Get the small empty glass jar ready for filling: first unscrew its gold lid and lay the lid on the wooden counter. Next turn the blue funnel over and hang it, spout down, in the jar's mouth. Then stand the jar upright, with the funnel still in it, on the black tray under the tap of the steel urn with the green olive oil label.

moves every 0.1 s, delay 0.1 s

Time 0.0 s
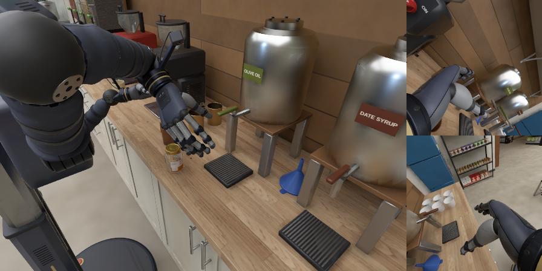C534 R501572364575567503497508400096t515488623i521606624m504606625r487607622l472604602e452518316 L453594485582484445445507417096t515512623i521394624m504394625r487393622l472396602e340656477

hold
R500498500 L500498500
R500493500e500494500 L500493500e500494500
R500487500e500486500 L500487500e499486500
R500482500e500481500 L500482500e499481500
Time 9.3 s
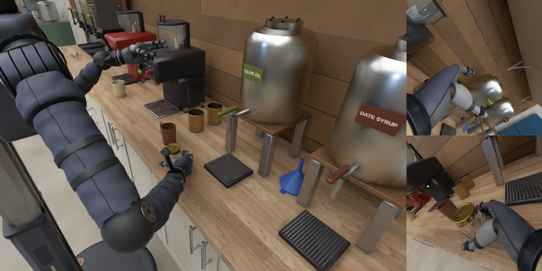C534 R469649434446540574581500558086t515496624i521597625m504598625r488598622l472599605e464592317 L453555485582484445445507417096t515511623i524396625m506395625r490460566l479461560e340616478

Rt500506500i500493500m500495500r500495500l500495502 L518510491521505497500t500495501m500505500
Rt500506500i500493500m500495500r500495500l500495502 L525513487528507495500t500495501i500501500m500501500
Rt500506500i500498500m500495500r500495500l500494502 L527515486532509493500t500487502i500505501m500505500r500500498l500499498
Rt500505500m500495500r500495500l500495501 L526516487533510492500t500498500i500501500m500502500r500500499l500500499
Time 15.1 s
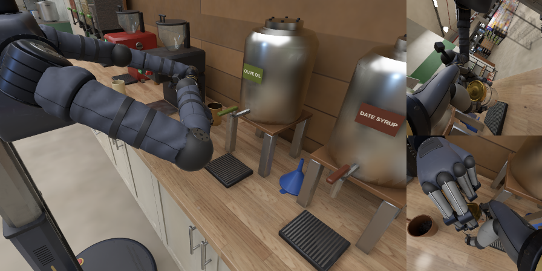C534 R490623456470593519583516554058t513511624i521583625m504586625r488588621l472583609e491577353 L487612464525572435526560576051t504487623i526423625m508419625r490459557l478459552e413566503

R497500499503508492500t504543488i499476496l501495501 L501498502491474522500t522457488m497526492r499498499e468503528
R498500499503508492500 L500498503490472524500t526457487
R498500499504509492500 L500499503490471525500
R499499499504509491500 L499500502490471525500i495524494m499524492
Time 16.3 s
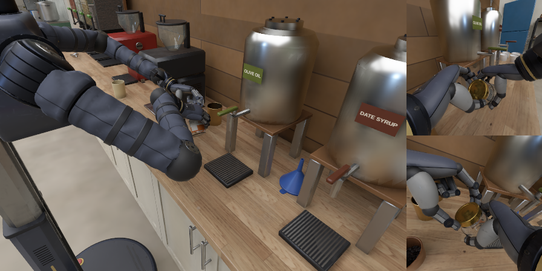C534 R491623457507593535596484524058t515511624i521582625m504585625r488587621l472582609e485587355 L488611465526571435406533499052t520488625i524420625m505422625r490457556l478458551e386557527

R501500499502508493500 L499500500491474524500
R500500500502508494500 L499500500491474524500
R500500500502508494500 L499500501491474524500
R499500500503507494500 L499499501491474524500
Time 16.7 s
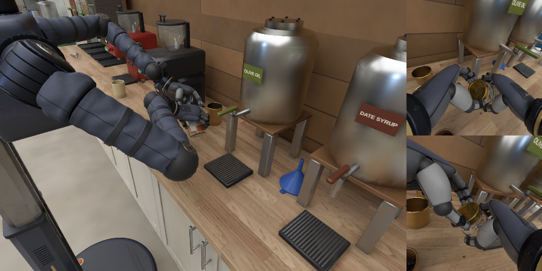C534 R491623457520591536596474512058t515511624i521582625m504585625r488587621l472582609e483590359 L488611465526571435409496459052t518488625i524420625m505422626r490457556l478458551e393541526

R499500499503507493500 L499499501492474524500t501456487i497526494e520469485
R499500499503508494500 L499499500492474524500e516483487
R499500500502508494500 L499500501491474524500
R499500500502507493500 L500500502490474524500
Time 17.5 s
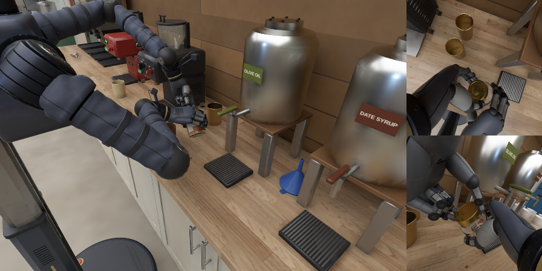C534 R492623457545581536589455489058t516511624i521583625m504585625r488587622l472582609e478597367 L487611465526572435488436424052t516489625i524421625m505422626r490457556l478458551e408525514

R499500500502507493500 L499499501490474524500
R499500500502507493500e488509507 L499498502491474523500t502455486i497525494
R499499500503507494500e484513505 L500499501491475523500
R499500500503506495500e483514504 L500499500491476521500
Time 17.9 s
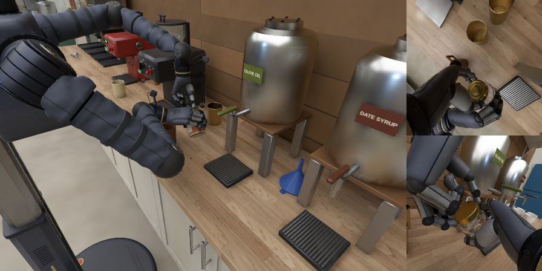C534 R492623457557575533582447478058t516511624i521583625m503585625r488587622l472582609e474600371 L487610466526572436541431439052t515489624i524421625m505422626r490457556l478458551e414528508

R499499500502505496500 L500499500493482516500
R499499500501503497500e490507502 L499499501495489510500
R499499500501501498500 L499500500497494505500
hold
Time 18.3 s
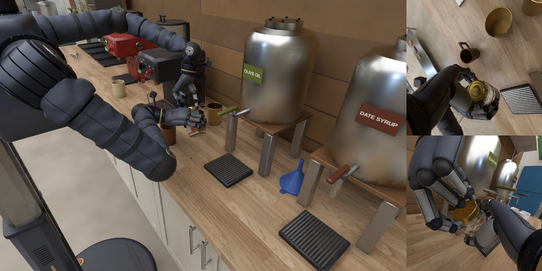C534 R492622457563571531577444472058t516511624i521583625m503585625r488587622l472582609e468604373 L487610466526572435567438459052t514489624i524421625m505422626r490457556l478458551e418533505

hold
hold
R501501498 L499497503
R501504497e494505494 L497494507501500500500
R500507495502497502500e491508485 L493494513503501501500
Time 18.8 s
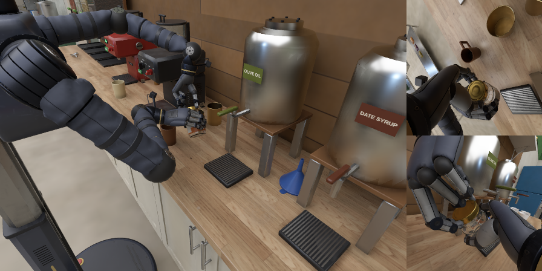C534 R492623456564570531577443471058t516511624i521583625m503585625r488587622l472582609e468605372 L487610466526571435568439459052t514489624i524421625m505422626r490457556l478458551e418533505

R500509494504493505500e497505477 L488497519506503502500
R500510495508488508500e505499468 L482507526511505503500
R498511496511483511500e510493461 L478517531515507504500
R497511495512480513500e513488456 L476524533517508504500e493502507
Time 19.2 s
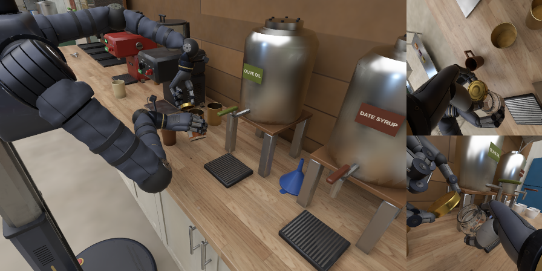C534 R492627455555572542584451476058t516511624i521583625m503585625r488587622l472582609e466606363 L482610475522578441567445451052t514489624i524421625m505422626r490457556l478458551e416530507

R496511495512478514500t501544488i500477496m501488498r500493500l501499501e515483454 L474527535518508504500e491512511
R495511496512476515500e515478455 L472529537517508504500e490514512
R494512495511476515500l502498500e513475458 L472530537516508504500
R493513493511476515500e511475463 L472530536516507503500
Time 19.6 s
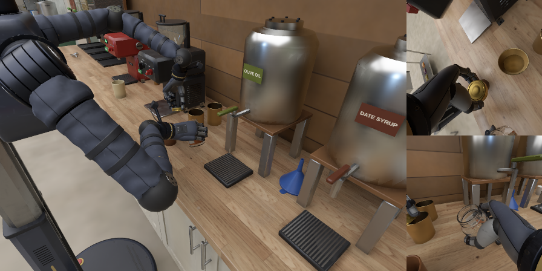C534 R490632454522570568596472498058t515511624i521582625m504585625r487587622l472582609e472600343 L470622491511592461563463431052t514489624i524421625m505422626r490457556l478458551e412533512

R493514492511476515500e508478468 L473530534515506503500e489517510
R492515491511476514500l501497500e502485475 L474529534514506503500e484529514
R491516492510478513500e493497481 L473530534514506503500e482532514
R492519494507482511500e484510489 L474531533513506502500t505455486e483530511
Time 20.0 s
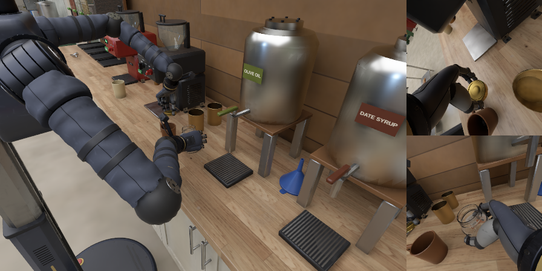C534 R485638452481557580595490530058t515511624i521582625m504585625r487587622l473582609e474591330 L459635508504598482556483419052t514489624i524421625m505422626r490457556l478458551e407541516

R493521495505488508500 L477532529511505502500e482533508
R496520496503494504500 L484532520508503501500e489532502
R499517497501498501500 L490531511505501500500e496526497
R501512499 L497525504503501500500
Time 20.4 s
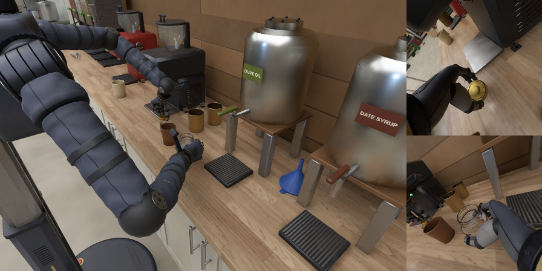C534 R481646450459547578588498547058t515511624i521582625m504585625r487587622l472582609e466597327 L449649521500600498550498414052t515489624i524421625m505422626r490457556l478458551e400554520

R501506500 L500518501
R500502500 L500511499
L499506500
hold
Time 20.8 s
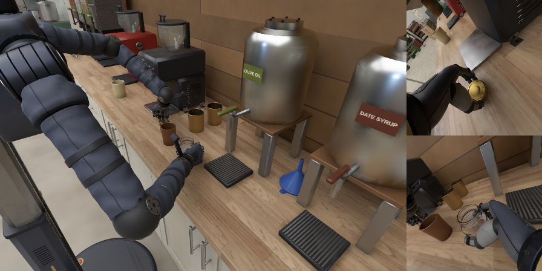C534 R481649449459547578588498548058t515511624i521582625m504585625r487587622l472582609e464599328 L448658522500600500549500413052t515489624i524421625m505422626r490457556l478458551e401560517

hold
hold
Rt501534493i499483498m500491499r500495500l501499500 Lt503465492i498519496m501517495
Rt500512499i500494500m500497500r500498500l500499500 Lt501488499i499507499m501506499
Rt500499500i500501500m500501500r500501500l500501500 Lt500501500i500499500m500499500
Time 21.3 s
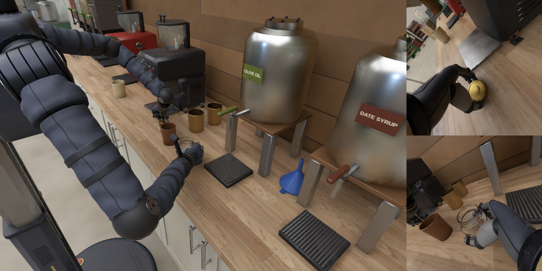C534 R481649449459547578588498548058t515511624i521583625m504585625r487587622l472582609e463599328 L448658522500600500549500413052t515489624i524421625m505422626r490457556l478458551e401561517

Rt500498500i500502500m500502500r500502500l500502500 Lt500502500i500498500m500498500
Rt500498500i500503500m500503500r500504500l501502500 Lt500502500i500497500m499497500
Rt500497500i500504500m500504500r500505500l500505500 Lt500503500i500496500m500496500
R500500500t500488499i500511500m500511500r500511500l501510499 Lt500510499i500488500m500489500r500502504l500502504
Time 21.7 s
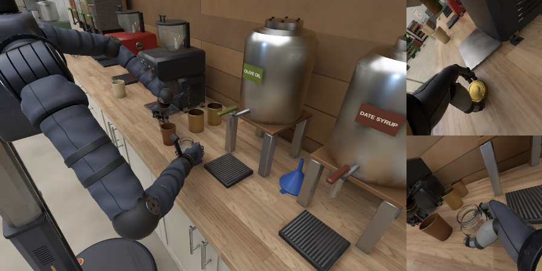C534 R481649449459547578588498548064t515507624i521585625m504587625r487589622l472584609e464599328 L448658522500600500550500413058t515492624i524419625m505419626r490457556l478458551e401561517

Rt500483499i500516500m500518500r500513500l500514496 Lt500513499i500484500m501484499l500501503
Rt500485499l500512495 Lt500509500i500489500m501488500r500502507l501502506
Ri500506500m500507500r500508500l499509496 Lr500500504l501500503
Ri500503499r500503500l499507497 Lt500499501m501499500r500500502l500500503
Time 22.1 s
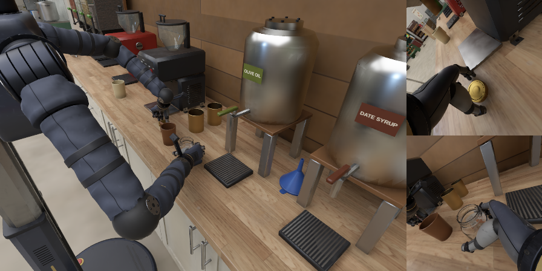C534 R481649449459547578588498548096t515492623i521601625m504604626r487603622l473596606e464599328 L448658522500600500550500413085t515504624i524403626m505405625r490459560l478460554e401561517

Rm500499500r500501500 Lr500500502l500500502
Rr500499500 Lt500499500
Ri500503499 Lr500500502
Lr500500502l501500501
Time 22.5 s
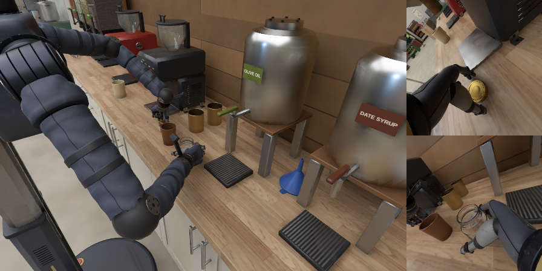C534 R481649449459547578588498548096t515489623i521601626m504605626r487605622l472603603e464599328 L448658522500600500550500413084t515503625i524403626m506404625r490459564l478460558e401561517

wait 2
Lr500501501l500500501
hold
L500495500
R501500498 L500488500
R504498492 L500478500
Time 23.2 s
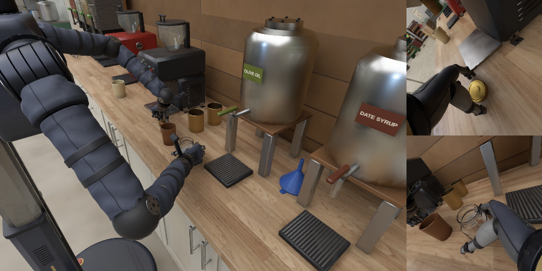C534 R481649449459547578588498548096t515489623i521602625m504605626r487605622l472603603e464599328 L448658522500600500549500413085t515503624i524403626m506404625r490460566l478461560e401560518

R508496485 L500472500
R512492476 L500474499
R516489471 L499481499e497486505
R514490475 L500490499e500491502
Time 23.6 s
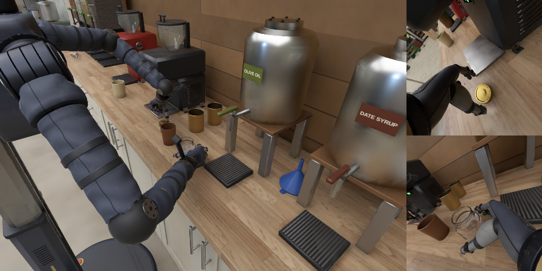C534 R485648443459547578588498548096t515489623i521602625m504605626r487605622l472603603e463597323 L448647522500600500549500413085t515503624i524403626m506404625r490460566l478461560e398554521

R510492483
R505495492
R501498498
L499500501
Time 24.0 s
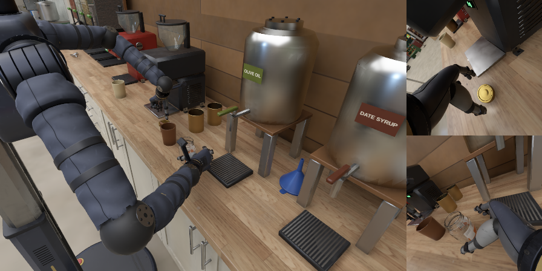C534 R489644435459547578588498548096t515489623i521602625m504605626r487605622l472603603e463592317 L448645522500600500550500413085t515503624i524403626m506404625r490460566l478461560e398552521

hold
hold
hold
R503499492500504501500t500513501i500493500m500493499r500493500l500496502 L500499501
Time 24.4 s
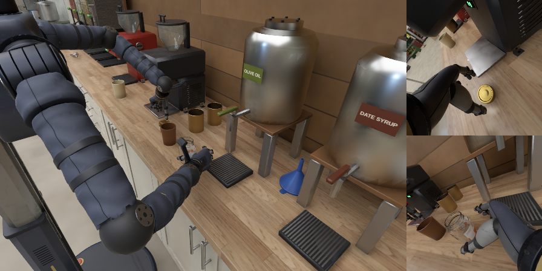C534 R489644435459547578588498548096t515489623i521602625m504605626r487605622l472603603e463592317 L448645522500600500550500413085t515503624i524403626m506404625r490460566l478461560e398552521

R507497482501509502500t500516501i500490500m500489499r500489500l501493504 L499499502
R514493470502516503500t500515501i500489500m500489500r500489500 L497498502
R522491461502523505500t500513500i500490499m500487500r500489500l500494503 L497498502
R529490458502526505500t500507500i500489500m500488500r500489500l500493503
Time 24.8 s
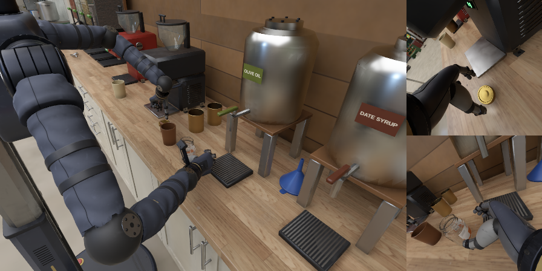C534 R493643428469545584594500535075t515504624i521592626m504595625r487595622l472597606e456592311 L448644523500600500550500413085t515503624i524403626m506404625r490460566l478461560e398552522

R536490462502527505500t500507500i500490500m500489500r500489500l500491503
R543490468502527505500i500495500m500495500r500496500l500489502
R547489474501527505500i500499500m500500501r500496500l500494500
R551489479499528504500t500512499i500495500m500498500l500497499
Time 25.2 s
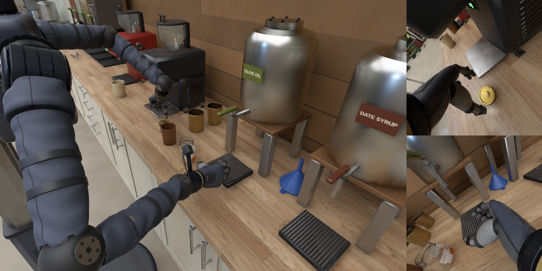C534 R509638411501542591600507496054t515512624i521581625m504582625r487583622l472586610e444593304 L447644523500600500550500413085t515503624i524403626m506404625r490460566l478461560e397552522

R554488484498528503500t500502500i500498500m500499500
R555489490497529503500t500509499i500494499m500495499
R557489494495530502500t500494500i500502500m500499500
R558489498493530501500
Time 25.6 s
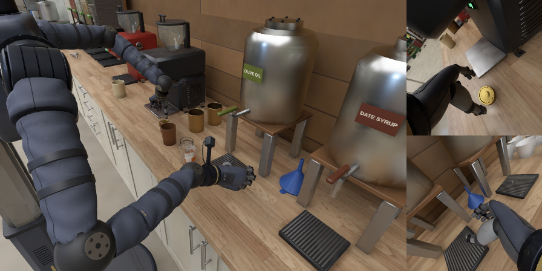C534 R533633402535545582589511456045t515519624i521578625m504580625r487581622l472583609e448596310 L447644523500600500550500413085t515503624i524403626m506404625r490460566l478461560e397552522

R559489502492529501500e529520559
R559489505492528501500e533512566
R555490506491526501500e533505569 L500500500
R541492506493520501500e527499557
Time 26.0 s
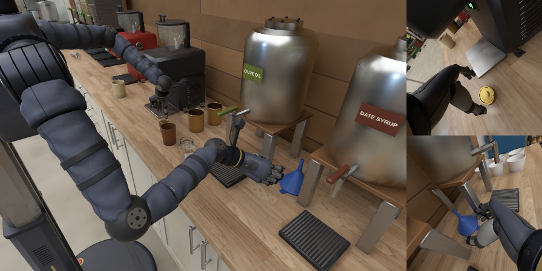C534 R560629400564553555562506422051t515514624i521580625m504580625r487581622l472583609e460605334 L447644523500600500550500413085t515503624i524403626m506404625r490460566l478461560e398551522

R527493506495513500500
R513495503
R504497501499502500500
hold
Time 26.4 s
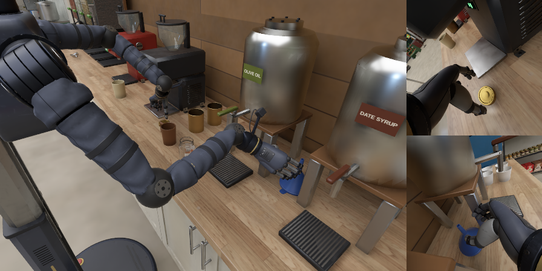C534 R573627401573557537545500410051t515514624i521580625m504580625r487581622l472583609e469604351 L448644523500600500550500413085t515503624i524403626m506404625r490460566l478461560e398551522

hold
R504502502500498500500t500504500i500496500m500496500r500495500l500494500 Lt500496500i500504500m500504500
R509505504500496501500t500505500i500495500m500495500l500493500 Lt500488500i500511500m500512500
R514509506499495501500t500505500i500495500m500495500r500495500l500494500 Lt500488500i500511500m500512500
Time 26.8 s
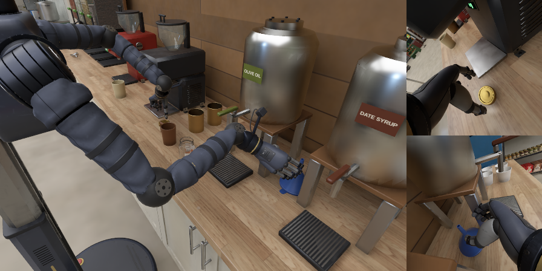C534 R574627401573558537545500411050t515514624i521579625m504579625r487580622l472582609e469604351 L447644523500600500550500413083t515502624i524404626m506404625r490460566l478461560e398551522

R517512508499495501500t500504500i500495500m500495500r500494500l500494500 Lt500489500i500511500m500512500
R518513509499497501500t500504500i500495500m500495500r500494500l500494500 Lt500499500i500501500m500501500
R516513508i500495500m500495500r500494500l500494500 Lt500494500i499503500m500503500r500500499l501500499
R512510506t500503500i500495500m500495500r500494500l500495500 Lt500498500i500503500m500504500r501500500l501500500
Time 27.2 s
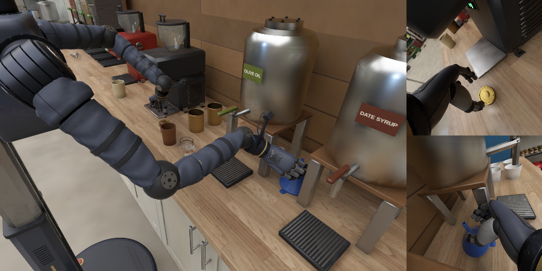C534 R580632405570559540550500414037t515520624i521572625m504571625r487572622l472573609e473601356 L447644523500600500550500413058t515490625i524417626m506418626r490460566l478461560e397551522

R508507504t500504500i500495500m500495500r500494500l500495500 L500500500t500496500r500499500
R504503502i500495500m500495500r500494500l500495500 Lt500496500i500505500m500504500r500500501
Rt500504500i500495500m500495500r500494500l500495500 Lt500495499i500503499m500503499r499500500
Rt500504500i500494500m500495500r500494500l500495500 Lt501485498i499508499m500507498r500500497l500500498
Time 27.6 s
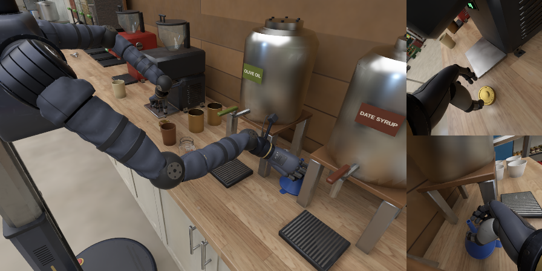C534 R584636407569560540551500414027t515524624i521566626m504565625r487565622l472567609e475600361 L448644523500600500549500413051t515486625i524420626m506422626r490460566l479461560e397551522

Rt500504500i500494500m500495500r500494499l500495500 Lt500498500i500502500m500502500r500500499l500501500
Rt500504500i500494500m500495500r500494499l500496500 Lt500503501i500499501m500498501
Rt500505500i500494500m500495500r500494500l501495500 Lt499507501r500500502l500500501
Rt500505500i500494500m500495500r500495500l501495500 Li500499500r500500501
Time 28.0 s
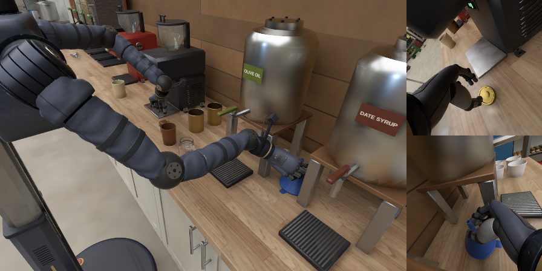C534 R584635407569560540551500414016t515528624i521559626m504559625r487558621l472561609e475600361 L447644523500600500549500413041t515480624i523424625m506425625r490460565l479461559e397551522

Rt499500500i500499500m500495500r500495500
Ri500499499m500495500l500496500
Rt500508498i500494498m500499499r500496500l500495500
Rt501518495i499490497m500498498
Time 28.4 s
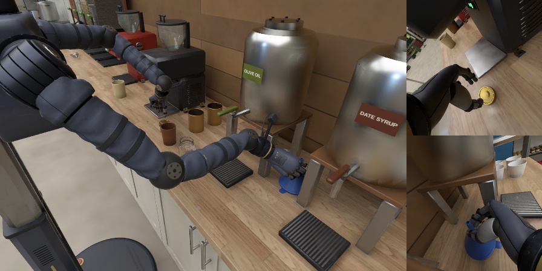C534 R584635407569560540551500414013t515528625i521557626m504554626r487552622l473555609e475600361 L447644523500600500550500413046t515484624i523423625m506423626r490460566l479461560e397551522

Rt502519495i499490497
Rt502520494i499487496m500497498 L501499499t500499500i500501500m500501500
R501498501i499486495m500495498 L506495496499502499500
R501494502t502520493i499484494m501494497r500499500l500499500 L512489492496504497500
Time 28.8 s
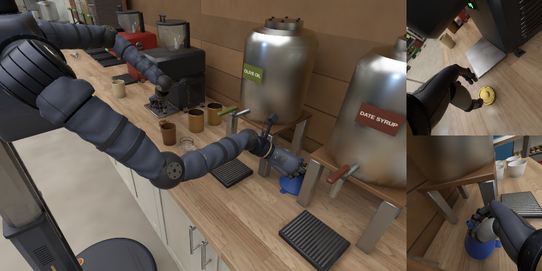C534 R584635407569560540551500414009t515532624i521557626m504555625r487549622l473551609e475600361 L447644523500600500550500413046t515484624i523423625m506423626r490460566l479461560e398551522

R498488502 L521481485493508494500
R493483500501499500500t503518494i499485494 L528474479490512492500
R482483493502498500500e493505475 L530470472486515488500e492482507
R471486485504498499500t505517495m500495498e485509462 L528469468483517485500e485484510
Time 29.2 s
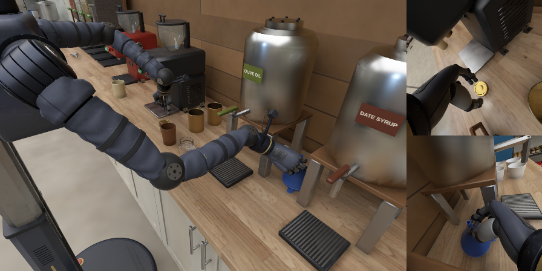C534 R583631408569559541551500414007t513533624i522557627m505554625r487548622l473550609e474600360 L457636516507599490538488408044t515483624i523424625m506423626r490460566l479461560e397547523

R461490477506496498500t506518494i498484494e476511450 L524471466480518482500e477491513
R455494472509494498500t506521493i498483493e469509442 L521473464477517480500e473498513
R452496471511492497500t506524491i498482492e464504438 L518474463476517479500
R451496472512491496500t506525491i497481492m500495498e461497438 L516476461476517478500
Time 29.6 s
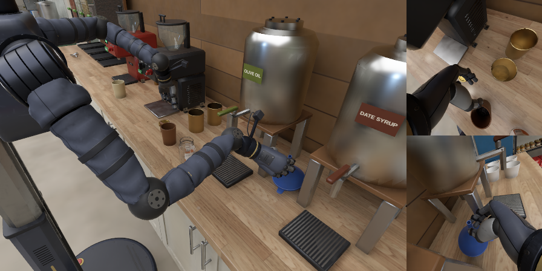C534 R567626399568554550556506417007t514533624i522556627m504553625r487548622l473550609e464604339 L468623500524587458507455411044t515483624i523424625m506423626r490460566l479461560e389543528

R450497472513490496500i496480491e453495443 L514478458475517478500
R449496473515489495500t508523491i497478491m500495498r500499500l500499500e440498453 L513479455476516479500
R448496474516487494500t503518492i500486494r500503500l500501500e425504467 L511479454479514482500
R447495475517486492500i497487495m500496499l500503500e419503478 L509480452481513484500
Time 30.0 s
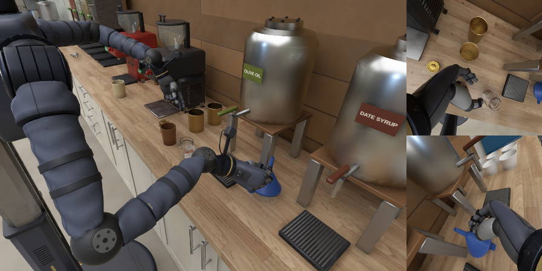C534 R545624388562539568568518429000t516543622i523550624m504549623r487548622l472550609e443603316 L475612480532557424469430435044t515483624i523424625m506423626r490460566l479461560e379548531

R447494476518486491500t502517493e422497485 L508481450484512486500
R447494480519486490500e426495496 L506481450487511488500
R448493485521486489500m500496498 L505482449490509490500
R448491490522487488500t503517492 L504484451492508492500
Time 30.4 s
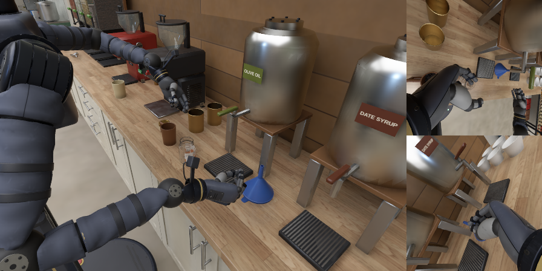C534 R522620380548511587584524450000t515544622i523550625m504548624r487551622l472553609e410602309 L478602458525530408444427461044t515483624i523424625m506423626r490460566l479461560e381556529

R449489497522490487500t502514494i497489495m501497499e449502524 L502487463494506494500
R467493502515495491500t501505498i498494497m501499500 L500494483497503497500
Rt500497501i499498499m500502501
R499500501t500496501i500499500
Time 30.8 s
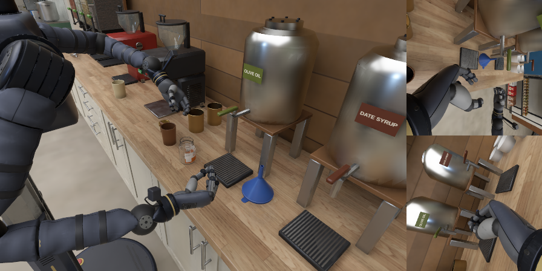C534 R502615378535480591593520469000t515544622i522551625m504548624r487551622l472553609e390602317 L478596442519520404435429472044t515483624i523424625m506423626r490460566l479461560e387559526

L501501500
hold
Rt500501499i499498499
Rt501511496i499493497m501497499
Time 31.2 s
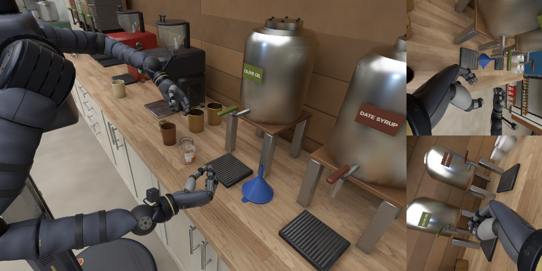C534 R502615378535478591593520469000t515540623i522551626m504549624r487551622l472553609e390602317 L479597443519520404435429472044t515483624i523424625m506423626r490460566l479461560e386559526

Rt502512495i499493497m501498499r500501500l500501500
Rt501500499i500505500m500508501r500510501l498509502
Rt500481502i501521502m499522502r500521501l498520502
Rt500471502i502531501m500526502r500525500l499523501
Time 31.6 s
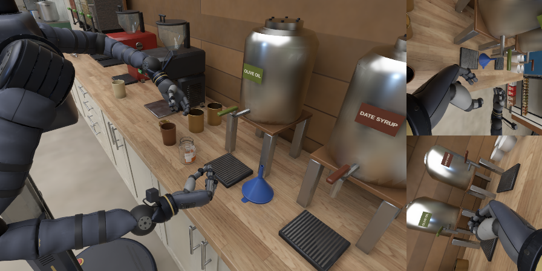C534 R501615379535478591593520469000t515542622i522551625m504550625r487553622l472555609e390602317 L478597443519520404435429472044t515483624i523424625m506423626r490460566l479461560e386559526

Rt500474502i499523500m500517500r501517499l501517499 L500500500
Ri499513499m500513499r500511499l501510499
Ri498504499l502506499
Rt500499500r500503500l501504499
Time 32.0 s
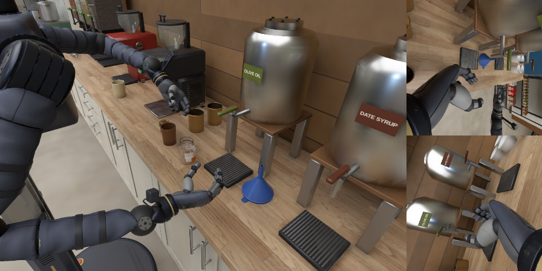C534 R502615378535478591593520469047t515514624i522578626m504575626r488578622l471579610e390602317 L478597443519520404435429472044t515483624i523424625m506423626r490460566l479461560e386559526

hold
hold
hold
L500501500
hold
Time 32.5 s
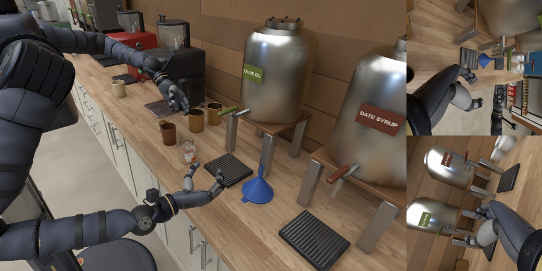C534 R502615378535478591593520469052t515513624i521580626m504580625r488580622l472583609e390602317 L478597443519520404435429472044t515483624i523424625m506423626r490460566l479461560e386559526

R502500500499501500500
R507502501496502500500
R517505504490505501500
R526508507484508503500
